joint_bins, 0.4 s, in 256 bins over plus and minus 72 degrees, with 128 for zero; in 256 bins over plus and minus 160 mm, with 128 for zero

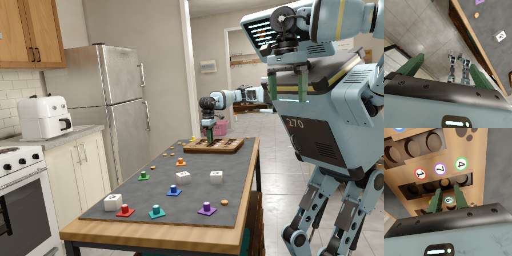R joints 122 104 -99 124 -93 88 -114, 313 -505 909, 1 0 -100, 72 69 0, 29. L joints -7 132 62 104 128 -98 50, 421 264 1188, 0 0 -100, 0 -100 0, 110. Torso joints 407. Base. Camera 980 917 1275, -36 -91 -18, -92 38 -10

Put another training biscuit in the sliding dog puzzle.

125 106 132 102 132 128 125 82 128 128 128 128 128 128 128 255 128 128 128 128
